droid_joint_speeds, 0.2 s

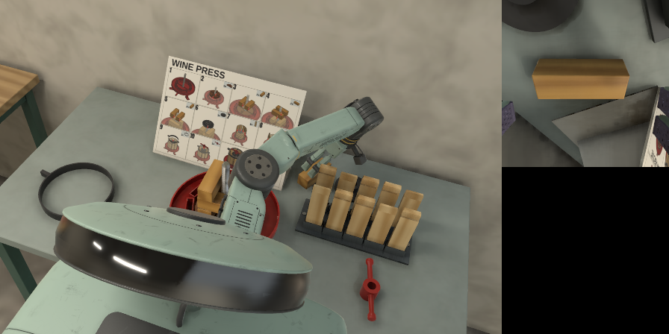R joints -14 102 102 53 94 93 80, 921 -61 87, 15 33 -93, -89 45 2, 120. Torso joints 618. Base. Camera -92 -124 1068, 67 18 -72, 32 -95 6

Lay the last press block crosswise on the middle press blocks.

[0.07, -0.02, 0.02, -0.10, 0.01, 0.02, 0.05, 0.00, 0.000, 0.000, 0.000, 0.00]
